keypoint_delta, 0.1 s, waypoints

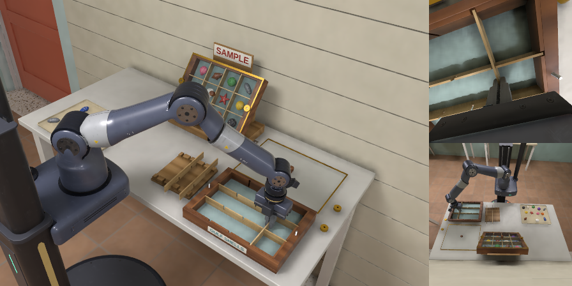R 215 1006 886, 0 100 0, 80 0 -60, 3. Base. Camera 1840, 2 61 79, 100 -3 0

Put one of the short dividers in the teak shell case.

R500500499490500510510500494 B500500500
